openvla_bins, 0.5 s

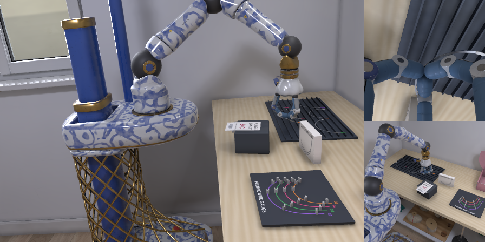R 386 -12 1174, 9 94 33, 95 2 -31, 2, tips 0 -9 133, 7 5 133, -7 5 132. Base. Camera 480, -10 -94 -33

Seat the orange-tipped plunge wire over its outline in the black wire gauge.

117 104 90 113 136 79 0 128 128 128 128 128 128 128 128 128 128 128 128
